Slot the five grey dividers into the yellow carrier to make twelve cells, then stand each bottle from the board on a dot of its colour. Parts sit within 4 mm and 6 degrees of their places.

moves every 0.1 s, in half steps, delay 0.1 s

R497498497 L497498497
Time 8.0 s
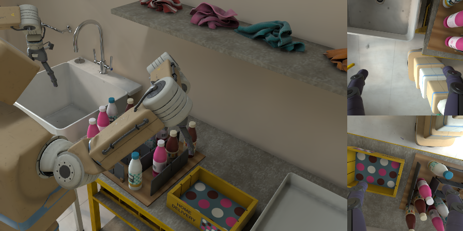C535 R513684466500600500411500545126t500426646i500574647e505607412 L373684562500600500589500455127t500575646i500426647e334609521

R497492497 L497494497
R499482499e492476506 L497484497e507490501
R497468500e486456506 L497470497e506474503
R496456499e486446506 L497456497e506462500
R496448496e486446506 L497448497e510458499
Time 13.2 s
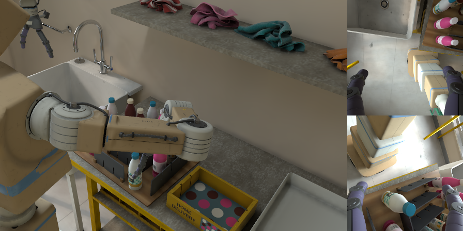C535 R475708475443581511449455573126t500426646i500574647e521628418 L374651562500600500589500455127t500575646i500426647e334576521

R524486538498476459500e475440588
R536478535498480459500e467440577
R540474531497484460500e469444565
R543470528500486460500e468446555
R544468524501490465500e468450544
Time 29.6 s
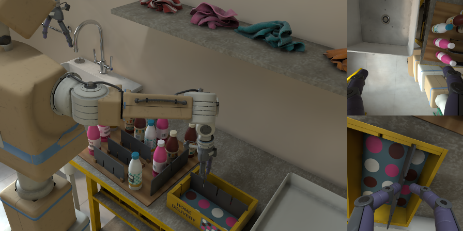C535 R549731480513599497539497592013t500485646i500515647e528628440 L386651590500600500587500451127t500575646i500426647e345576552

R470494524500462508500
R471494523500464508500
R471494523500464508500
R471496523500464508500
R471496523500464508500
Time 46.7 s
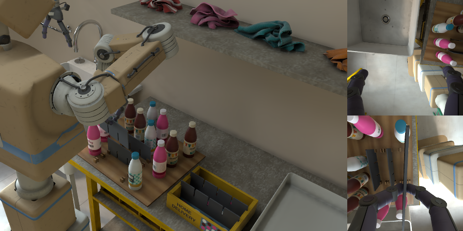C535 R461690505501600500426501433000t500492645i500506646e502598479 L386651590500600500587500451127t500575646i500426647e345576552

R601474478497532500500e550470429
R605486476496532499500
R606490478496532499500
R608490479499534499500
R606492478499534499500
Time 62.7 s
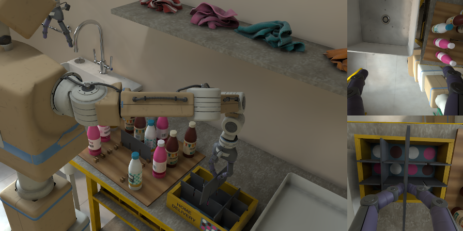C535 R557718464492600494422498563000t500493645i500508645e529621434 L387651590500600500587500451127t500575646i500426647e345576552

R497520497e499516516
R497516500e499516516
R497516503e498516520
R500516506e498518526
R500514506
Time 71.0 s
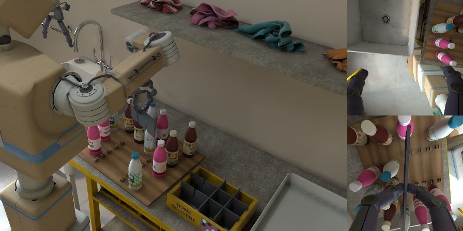C535 R484694530501600499418501443000t500493645i500508646e500604483 L386651590500600500587500451127t500575646i500426647e345576552

R557464443496534499500e532468456
R563480439497538500500e537478450
R563492439497536500500
R563494439497536500500
R565494437497536500500
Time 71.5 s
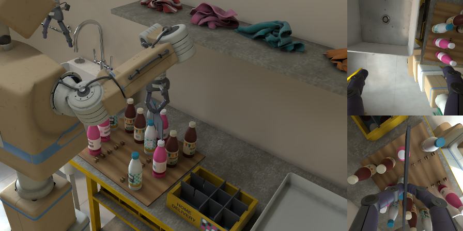C535 R500685516501600497404500473000t500493645i500508646e511595468 L386651590500600500587500451127t500575646i500426647e345576552

R563494439497536500500
R561500439497536500500
R559510440497536500500
R559522443496536499500
R559536443497538500500
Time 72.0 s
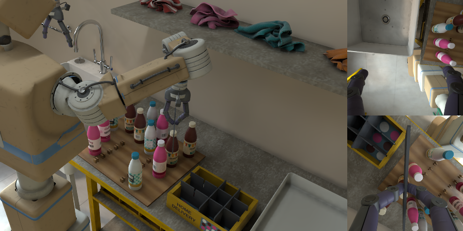C535 R520687498498600495401499511000t500493645i500508646e523600449 L386651590500600500587500451127t500575646i500426647e345576552

R557548443497536500500e518530468
R557554443497536500500
R555554445497536500500
R554556446497536500500
R549556452500532500500
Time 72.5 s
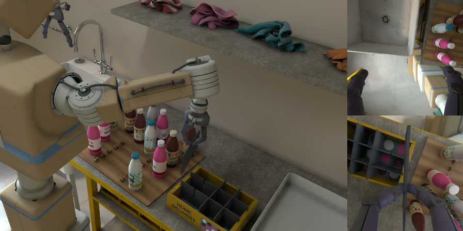C535 R535700484495600493409498542000t500493645i500508646e527607441 L387651590500600500587500451127t500575646i500426647e345576552

R545556457500528500500
R532544467499522499500e505542494
R517532478499514499500
R507516490501506499500
hold
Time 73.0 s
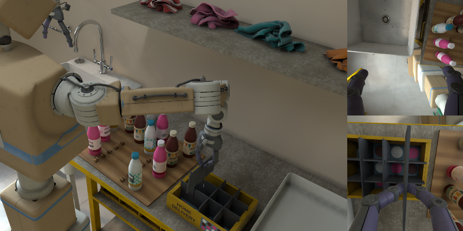C535 R545714474492599493422499562000t500493645i500508646e529618437 L387651590500600500587500451127t500575646i500426647e345577552

R496494499
hold
hold
hold
R494496500
R493496502
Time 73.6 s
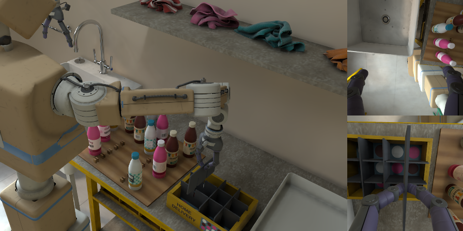C535 R546715473493600494422498563000t500493645i500508646e529618436 L387651590500600500587500451127t500575646i500426647e345577552

R493496502
hold
hold
R497506497
R497516494500502503500
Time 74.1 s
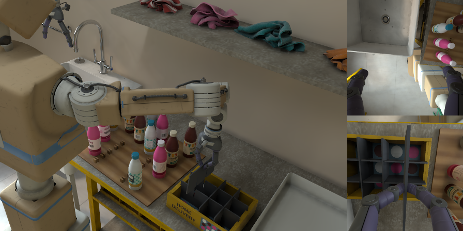C535 R545715474493600494422498563000t500493645i500508646e529618436 L387651590500600500587500451127t500575646i500426647e345577552

R497522497
R496522499
R496520499
R497518500
R500516503
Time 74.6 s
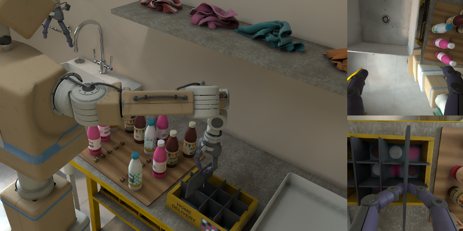C535 R545722474491599494423497563000t500493645i500508646e528622438 L387651590500600500587500451127t500575646i500426647e345577552

R503514506
R502514504
R497516500501500499500
R490518491510500492500
R485520484516500488500
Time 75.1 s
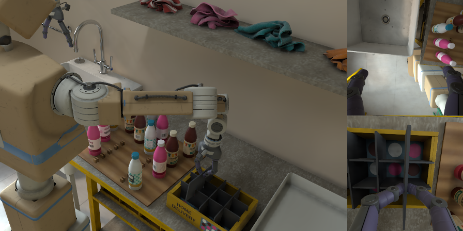C535 R546727475491599494422497563000t500493645i500508646e528625441 L387651590500600500587500451127t500575646i500426647e345577552

R488532486514500491500
R493544493
R497548500
R496544502
R497522500
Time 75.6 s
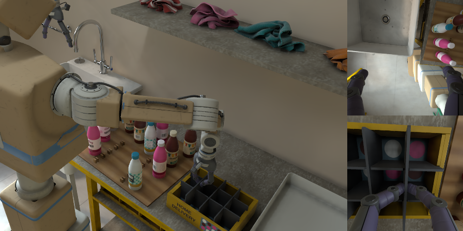C535 R545738473497600502422497563000t500493645i500508646e528630435 L386651590500600500587500451127t500575646i500426647e346577552

R497502497
hold
R497498497
Rt500511495i500482491
Rt500504498i500493497
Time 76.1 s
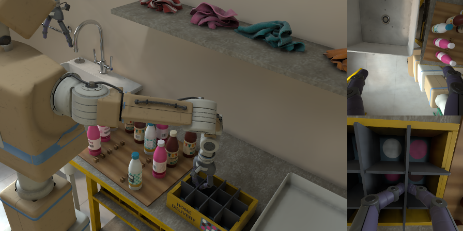C535 R545741473497600502422497563000t500493645i500508646e528632436 L386651590500600500587500451127t500575646i500426647e345577552

R497500500t500499500i500501500
R497498500t500497500i500503500
R496490499t500495500i500505500
R496466499499498499500t500491500i500508500
R492444500497494500500
R479444508496482502500i500504500
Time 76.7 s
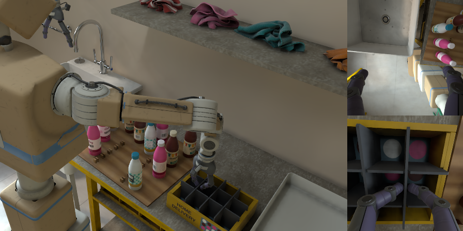C535 R544738473498600502422497562009t500487646i500513646e528630435 L387651590499600500587500451127t500575646i500426647e346577552

R468458514494470503500t500494500i500506500
R464468519494464503500t500489500i500511500
R463474517494462503500
R461476519493464502500
R460476518493464502500
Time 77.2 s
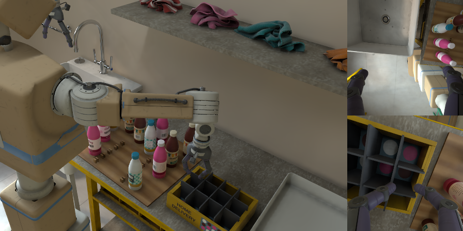C535 R537728477496600497408498539034t500474646i500525646e529625437 L386651590500600500587500451127t500575646i500426647e345577552

R460476518493464502500
R461474519494462500500
R461476519494462500500
R460476518493464499500
R460476518493464499500
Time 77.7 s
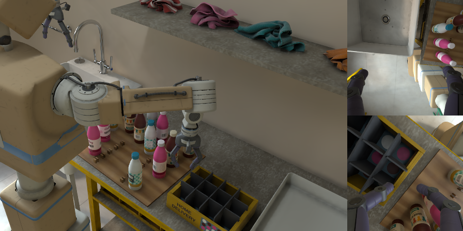C535 R527722482498599489400498505039t500472646i500528646e527621445 L386651590500600500587500451127t500575646i500426647e345577552

R460476518493464499500
R460476518493464499500
R460476518493464499500
R460476518494464497500
R460476518494464497500
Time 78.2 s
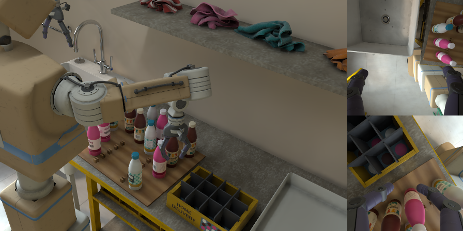C535 R517716487504598483404499471039t500472646i500528646e524617456 L386651590500600500587500451127t500575646i500426647e345577552

R460478518494464497500e474482547
R460478518494464497500e473478545
R460476518496464496500e471478544
R460476518496464496500e463470547
R460478518496464496500e460470547
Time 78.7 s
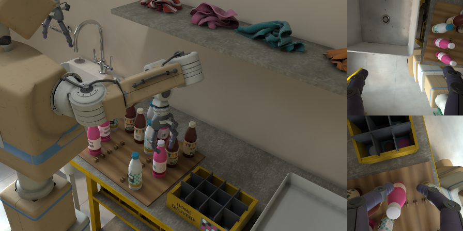C535 R506710493514597482422500437039t500472646i500528646e515609469 L386651590500600500587500451127t500575646i500426647e345576552

R461482516496464496500
R461486516496464496500
R461494516496464496500
R460500518497462494500
R458504516498464496500
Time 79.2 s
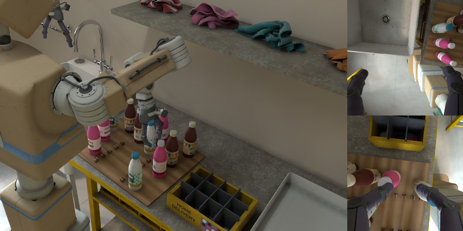C535 R497707498524596484446499416039t500472646i500528646e507607478 L386651590500600500587500451127t500575646i500426647e345576552

R460506515498464496500
R463508515500466494500
R469506510500472494500
R478504507500480497500
R489502503500490500500
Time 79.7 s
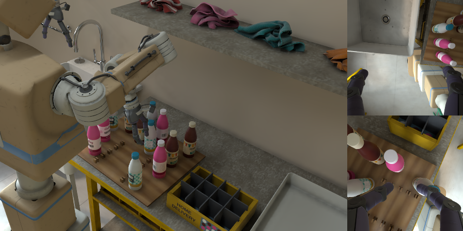C535 R487709503533594491476500403039t500472646i500528646e496608487 L386651590500600500587500451127t500575646i500426647e345576552

R496500499500496500500
hold
hold
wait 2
R501498496
R504498496
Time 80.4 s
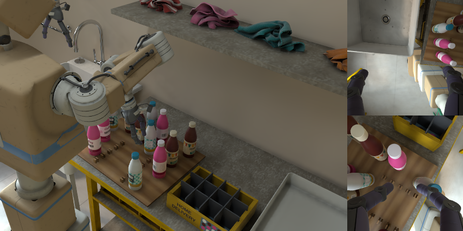C535 R485710504534594493480499402039t500472646i500528646e495609488 L386651590500600500587500451127t500575646i500426647e345576552

hold
hold
hold
B500502495
B500508482
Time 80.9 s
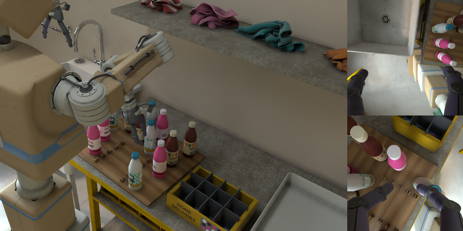C535 R486710503533594493480500402039t500472646i500528646e495609487 L386651590500600500587500451127t500575646i500426647e346576552

B501517465
B501524450
B501527442
B502528440
B502525447
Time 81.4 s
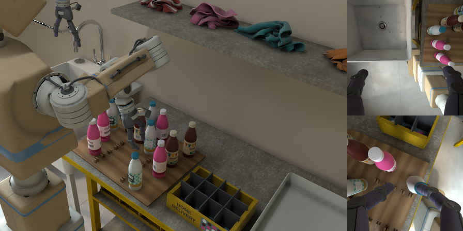C535 R483710495532594488467500406039t500472646i500528646e491609478 L397651595500600500579500439127t500575646i500426647e351576563

B501519460
B500511478
hold
hold
hold
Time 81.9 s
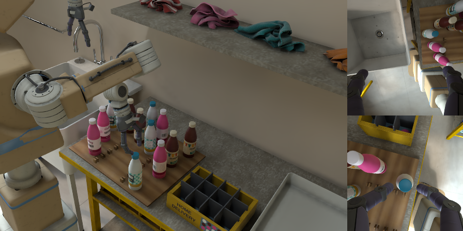C535 R480710488530594484455500411039t500472646i500528646e486609470 L407651598500600500571500430127t500575646i500426647e358576572

hold
hold
R496518500
R496538500t500504500i500495500
R498540499
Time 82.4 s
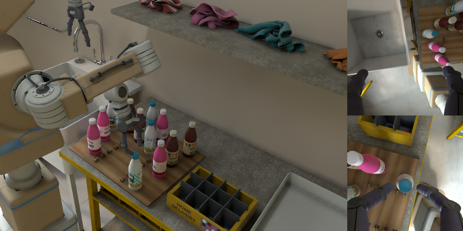C535 R480711488530594484455499411039t500472646i500528646e485610471 L407651598500600500571500430127t500575646i500426647e358576572

R499530497t500504500
R499516497503500499500t500504500i500495500
Rt500504500i500496500
Rt500504500i500501500
Rt500504500i500501500
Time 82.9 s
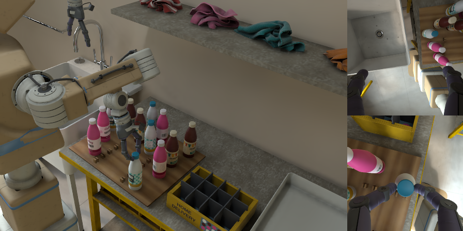C535 R480718488531594485455500411027t500478646i500522647e485616473 L407651598500600500571500430127t500575646i500426647e358576572

Rt500503499i500493498
Rt500511496i500480493
Rt500518492i500469487
Rt500520491i500469486
R497496496t500521491
hold
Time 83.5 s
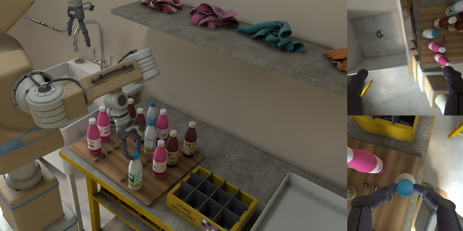C535 R480718488531594485455500411022t500481645i500519646e485616472 L407651598500600500571500430127t500575646i500426647e358576572

R499494497
R499486497
R499474497
R504454497
R511436496500498500500e500440487
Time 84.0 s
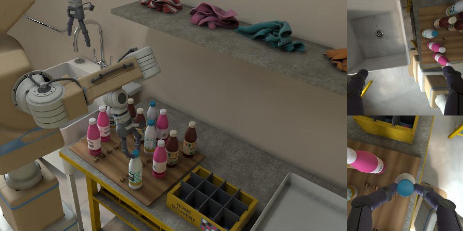C535 R480713488531594485455500411022t500481645i500519646e486612471 L407651598500600500571500430127t500575646i500426647e358576572

R524424492500494500500e501424476
R539424489500492500500e509428460
R559436485499488502500
R578448483497484501500
R590462478498482499500
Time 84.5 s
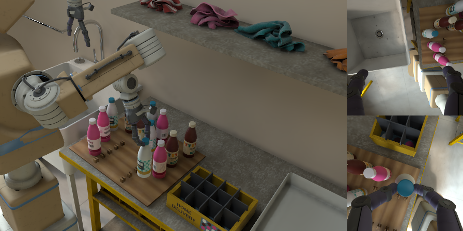C535 R492697486531594488463500407022t500481645i500519646e488597462 L407651598500600500571500430127t500575646i500426647e358576572

R593472475501480498500
R593476471501478498500
R595478467501478498500e531508426
R592482464501478498500e529518425
R592488459500476500500e526528426 L497498496
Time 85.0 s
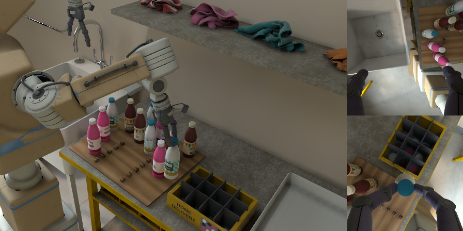C535 R521691478533594495483500401022t500481645i500519646e498595437 L407651598500600500571500430127t500575646i500426647e357576572

R588492455498476499500e523536429
R584494448499476497500e517536430
R582492443501476498500e512536428
R578492439501474498500e507538432
R572494433499474497500e501534436
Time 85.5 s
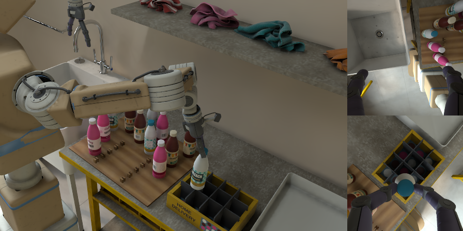C535 R543690465533594502504500400022t500481645i500519646e502603419 L408651598500600500571500430127t500575646i500426647e358576572

R566494428499474497500e497532440
R558494421501474498500
R550494418501474498500
R541492422499476497500
R531492435499480497500
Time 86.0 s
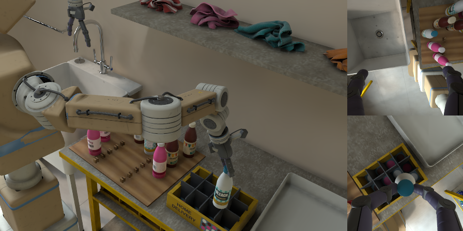C535 R561690444532594510527501404022t500481645i500519646e501611401 L408651598500600500571500430127t500575646i500426647e358576572

R519494454501486498500
R508494471500492500500
R502494487
R497494496
R496494500499500497500
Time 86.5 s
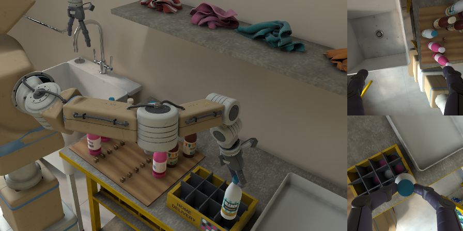C535 R565690435531594513536501407022t500481645i500519646e499612396 L408651598500600500571500430127t500575646i500426647e358577572

hold
hold
hold
hold
R493494501
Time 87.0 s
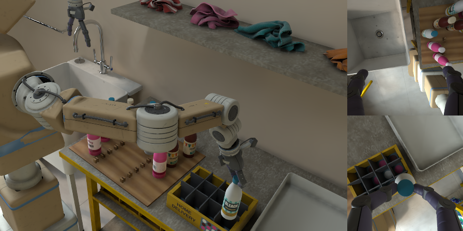C535 R565690435532594512536500407022t500481645i500519646e499612395 L408651598500600500571500430127t500575646i500426647e358576572

R492492503
hold
hold
hold
R496498500
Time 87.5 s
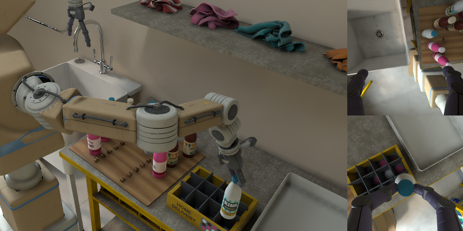C535 R565690435532594512536500407022t500481645i500519646e499612395 L408651598500600500571500430127t500575646i500426647e358576572

R496504500
R496512500
R496518500
R496524500
R496528500
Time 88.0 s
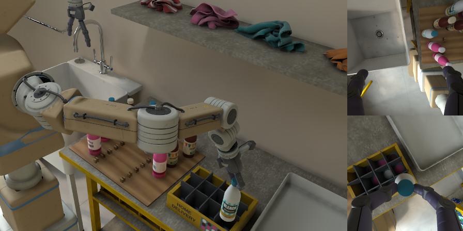C535 R565694435532594512536500407022t500481645i500519646e499613396 L408651598500600500571500430127t500575646i500426647e358576572

R496534500
R496538500
R496546500
R496554500
R496554498
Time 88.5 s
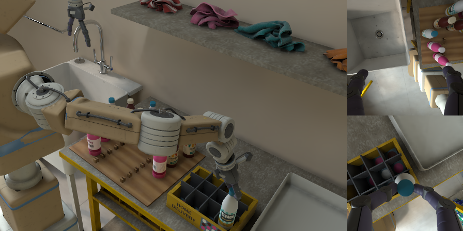C535 R565707436532594512536500407022t500481645i500519646e500618398 L408651598500600500571500430127t500575646i500426647e358576572

R496546500
R494532499
R496520500t500516494i500477491
R496508498500500500500t500505498i500492497
R496502500t500499500i500501500
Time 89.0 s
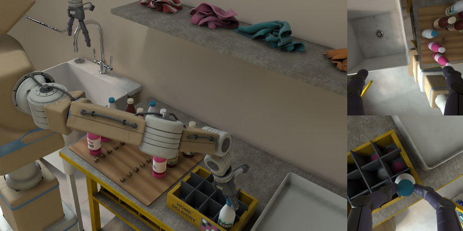C535 R565718436532594512536500407022t500481645i500520646e501623401 L408651598500600500571500430127t500575646i500426647e358576572

Rt500497500i500503500
R496500498t500495500i500504500
Rt500492500i500506500
Ri500506500
Ri500504500
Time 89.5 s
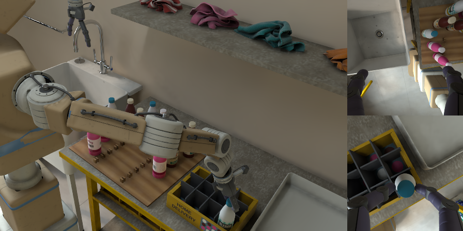C535 R565719435532594512536500407035t500474645i500526646e502623402 L408651598500600500571500430127t500575646i500426647e358577572

R496478500i500501500
R495452502
R489434521501500498500
R478428547502498496500
R468446569502498496500t500500501
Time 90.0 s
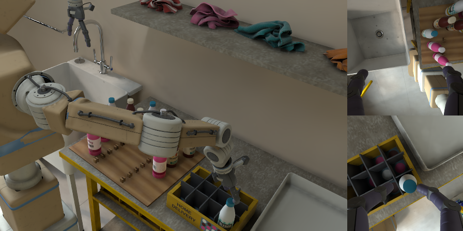C535 R563709439533594513536500407040t500472645i500528646e501620399 L408651598500600500571500430127t500575646i500426647e358576572

R459474587503498495500
R450490596501498494500
R444496593503498495500
R439496590503498495500
R434494586503498495500
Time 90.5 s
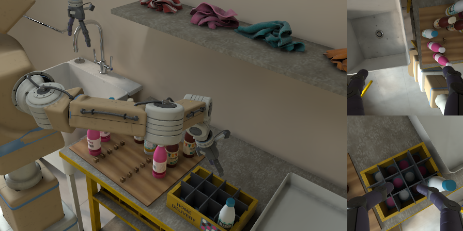C535 R550704465538591516538500408040t500472646i500528646e503617409 L408651598500600500571500430127t500575646i500426647e358576572

R427494582503498495500
R424496580503498495500
R422496575503498495500e502492575
R417494575503498495500
R413494570503498495500
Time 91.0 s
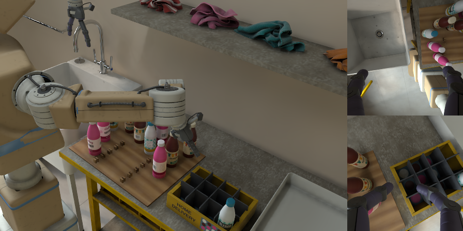C535 R530703488543588519540500408040t500472646i500528646e504615427 L408651598500600500571500430127t500575646i500426647e358576572

R411496565502498496500
R409498560502498496500e479492595
R409500557503498495500e471494597
R426510545e471508584
R448526528501500498500
